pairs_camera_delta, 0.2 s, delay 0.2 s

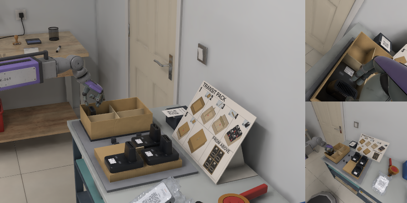R -285 10 2031, -18 92 35, 93 4 36, 34, tips 14 23 121, 23 72 123, 6 73 123, -8 30 70, -18 31 61. Base. Camera 945, 2 -92 -40

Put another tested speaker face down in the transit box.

position x=+27 y=-22 z=-67 rotation rx=-0.7 ry=+20.8 rz=+10.1 grip=+1 thumb thumb_x=+1 thumb_y=-1 thumb_z=+0 index index_x=+0 index_y=+1 index_z=+0 middle middle_x=+1 middle_y=+0 middle_z=+0 ring ring_x=+0 ring_y=+2 ring_z=+7 little little_x=+0 little_y=+2 little_z=+6 | base forward=+0 left=+0 turn_left=+0.0
